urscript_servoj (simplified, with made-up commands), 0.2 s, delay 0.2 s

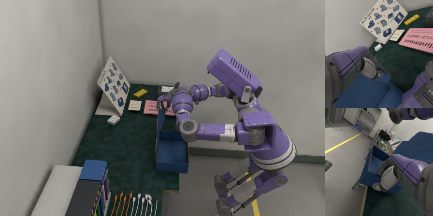R joints 44 58 -23 118 97 -64 -51, 402 -153 866, 5 24 -97, 15 96 25, 32, tips 15 23 125, 21 70 125, 4 70 125, -13 71 121. L joints 107 -4 -71 86 42 -92 55, 524 -170 987, 3 7 -100, -92 39 0, 0, tips 15 -38 124, 22 -50 125, 4 -52 125, -13 -54 122. Torso joints 393. Base. Camera 479 1323 2065, 3 -82 -58, -100 -6 4
right: servoj([0.7738, 1.0073, -0.3958, 2.0599, 1.7010, -1.1153, -0.8837])
right: rq_move(171)
right: set_thumb([0.015, 0.023, 0.125])
right: set_index([0.021, 0.070, 0.125])
right: set_middle([0.004, 0.070, 0.125])
right: set_ring([-0.013, 0.071, 0.121])
left: servoj([1.8687, -0.0650, -1.2431, 1.4972, 0.7304, -1.5991, 0.9552])
left: rq_move(255)
left: set_thumb([0.015, -0.038, 0.124])
left: set_index([0.022, -0.050, 0.125])
left: set_middle([0.004, -0.052, 0.125])
left: set_ring([-0.013, -0.054, 0.122])
set_torso([0.393])
set_base([0.000, 0.000, 0.0000])

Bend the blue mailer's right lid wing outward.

right: servoj([0.7805, 0.9982, -0.4146, 2.0480, 1.6823, -1.1249, -0.8791])
right: rq_move(167)
right: set_thumb([0.015, 0.024, 0.125])
right: set_index([0.021, 0.071, 0.126])
right: set_middle([0.003, 0.074, 0.128])
left: servoj([2.0166, -0.1481, -1.4057, 1.3270, 0.8211, -1.6261, 1.3325])
left: set_thumb([0.017, -0.058, 0.116])
left: set_index([0.020, -0.040, 0.121])
left: set_middle([0.004, -0.046, 0.123])
left: set_ring([-0.012, -0.049, 0.121])
set_base([0.000, 0.000, 0.0004])
